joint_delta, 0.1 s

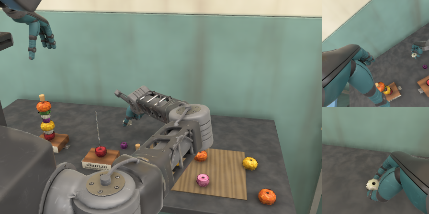R joints 88 22 -101 64 73 -35 71, 750 -43 70, 7 49 -87, 99 -13 1, 16, tips 16 24 124, 15 67 125, 6 44 67, -10 41 60. L joints 115 39 -75 95 81 -98 54, 545 148 414, 0 0 -100, -100 0 0, 96, tips 15 12 123, 21 -106 124, 4 -106 125, -13 -107 122. Torso joints 247. Base. Camera -303 -411 681, 88 19 -44, 21 -98 -1

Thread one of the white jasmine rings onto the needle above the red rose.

R529564509603510479489485t500505499i501495499m500500500r500500500 L500500500500500499500500 B500500500
